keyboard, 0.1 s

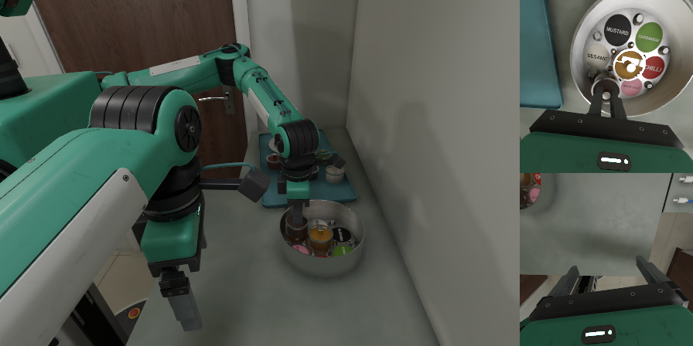R -107 300 233, 0 100 0, 12 0 -99, 110. L 57 460 518, 0 100 1, -8 1 -100, 15. Base. Camera 1376, -4 54 84, 100 8 0

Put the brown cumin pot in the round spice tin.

L> f3 x15
